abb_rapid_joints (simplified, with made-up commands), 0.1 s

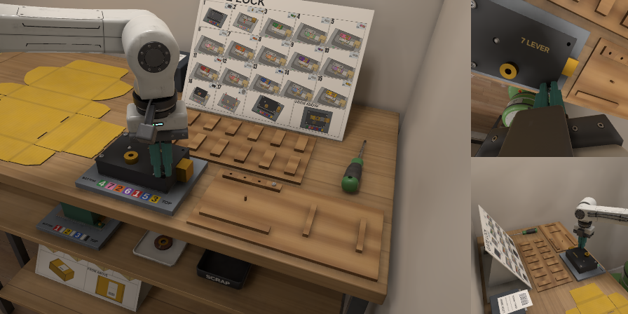R joints -80 59 116 117 -50 -83 -82, 617 37 923, 1 0 -100, 58 -82 1, 7. Torso joints 609. Base. Camera 155 -299 1368, 74 31 -60, 41 -91 4
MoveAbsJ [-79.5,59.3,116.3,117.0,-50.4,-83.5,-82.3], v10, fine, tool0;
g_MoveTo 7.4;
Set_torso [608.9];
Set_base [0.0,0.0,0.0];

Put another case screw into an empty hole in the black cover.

MoveAbsJ [-74.1,65.8,119.7,116.5,-53.9,-77.4,-59.9], v300, fine, tool0;
g_MoveTo 0.4;
